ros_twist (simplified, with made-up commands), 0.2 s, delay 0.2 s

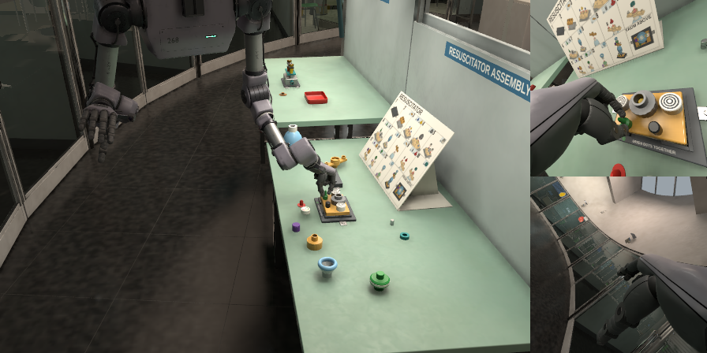R 450 -343 472, 69 -31 -65, 71 12 69, 96, tips 15 -12 123, 26 105 124, 5 106 125, -16 106 122, -40 102 103. L 230 409 64, 0 0 -100, 30 -95 0, 4, tips 15 -32 124, 21 -59 125, 5 -44 74, -11 -40 66, -27 -37 59. Base. Camera 1561 -398 916, -82 35 -45, 40 92 -2

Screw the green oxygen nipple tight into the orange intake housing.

right_twist: {linear: {x: 0.000, y: 0.000, z: 0.000}, angular: {x: 0.00, y: 0.00, z: 0.00}}
right_gripper: {position: 0.096}
right_thumb: {thumb_x: 0.000, thumb_y: 0.000, thumb_z: 0.000}
right_index: {index_x: 0.000, index_y: 0.000, index_z: 0.000}
right_middle: {middle_x: 0.000, middle_y: 0.000, middle_z: 0.000}
right_ring: {ring_x: 0.000, ring_y: 0.000, ring_z: 0.000}
right_little: {little_x: 0.000, little_y: 0.000, little_z: 0.000}
left_twist: {linear: {x: 0.000, y: 0.000, z: 0.000}, angular: {x: 0.00, y: 0.00, z: -0.07}}
left_gripper: {position: 0.000}
left_thumb: {thumb_x: 0.000, thumb_y: -0.009, thumb_z: 0.000}
left_index: {index_x: -0.002, index_y: 0.014, index_z: 0.001}
left_middle: {middle_x: 0.000, middle_y: 0.000, middle_z: 0.000}
left_ring: {ring_x: 0.000, ring_y: 0.000, ring_z: 0.000}
left_little: {little_x: 0.000, little_y: 0.000, little_z: 0.000}
cmd_vel: {linear: {x: 0.000, y: 0.000}, angular: {z: 0.00}}
